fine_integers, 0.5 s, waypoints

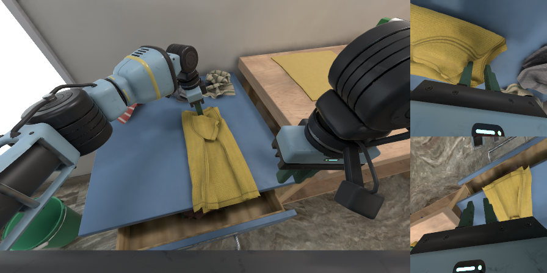R 335 -163 282, 0 0 -100, 1 100 0, 22. L 663 22 146, 1 -21 -98, 97 25 -5, 26. Base. Head 0 52. Camera 207 0 568, 62 0 -79, 0 -100 0
33510,-16292,28151,115,31376,35,2212,66250,2160,14623,18296,23692,-2466,2596,0,0,0,-1,9062

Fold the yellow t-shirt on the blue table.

33520,-16295,28132,115,31379,39,2212,66798,1960,13729,18313,23706,-2489,2596,-11,19,-1,0,9055
